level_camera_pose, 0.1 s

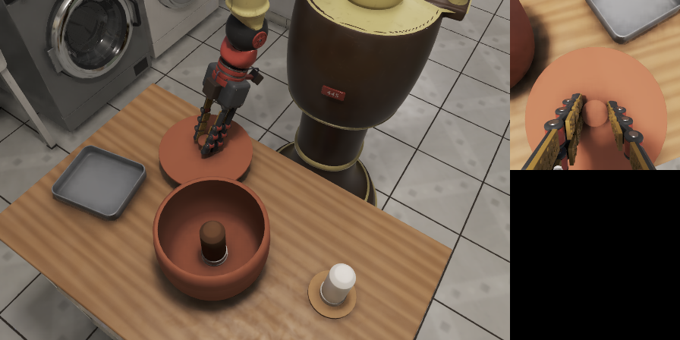R -85 779 609, -32 91 -26, -62 0 78, 34. Camera 864, 3 83 56, 100 -4 0
R479695402468591474438500578034

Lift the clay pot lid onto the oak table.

R479696402468591474438500578000
